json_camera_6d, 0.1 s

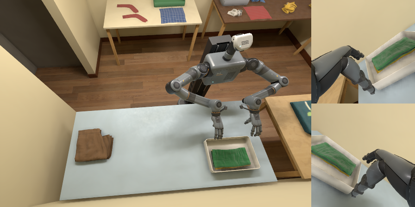R 478 218 1160, 3 74 67, 8 67 -74, 96, tips 17 -13 122, 29 106 123, 6 107 125, -18 107 121. L 741 200 1168, 3 73 68, -8 -67 73, 96, tips 17 13 122, 29 -102 125, 6 -107 125, -18 -107 121. Base. Camera 1329, 0 -47 -88
{"right": {"position": [0.478, 0.218, 1.160], "rotation": [0.997, -0.073, 0.035, 0.075, 0.668, -0.741], "gripper": 0.096, "thumb": [0.017, -0.013, 0.122], "index": [0.029, 0.106, 0.123], "middle": [0.006, 0.107, 0.125], "ring": [-0.018, 0.107, 0.121]}, "left": {"position": [0.741, 0.200, 1.168], "rotation": [-0.996, 0.081, -0.038, -0.083, -0.674, 0.734], "gripper": 0.096, "thumb": [0.017, 0.013, 0.122], "index": [0.029, -0.102, 0.125], "middle": [0.006, -0.107, 0.125], "ring": [-0.018, -0.107, 0.121]}, "base": [0.000, 0.000, 0.000]}

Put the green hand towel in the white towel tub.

{"right": {"position": [0.477, 0.214, 1.160], "rotation": [0.997, -0.074, 0.035, 0.075, 0.665, -0.743], "gripper": 0.096, "thumb": [0.017, -0.012, 0.122], "index": [0.029, 0.106, 0.124], "middle": [0.006, 0.106, 0.125], "ring": [-0.018, 0.106, 0.121]}, "left": {"position": [0.740, 0.196, 1.167], "rotation": [-0.996, 0.081, -0.037, -0.082, -0.667, 0.741], "gripper": 0.096, "thumb": [0.017, 0.012, 0.122], "index": [0.029, -0.106, 0.123], "middle": [0.006, -0.107, 0.125], "ring": [-0.018, -0.107, 0.121]}, "base": [-0.030, 0.000, 0.000]}
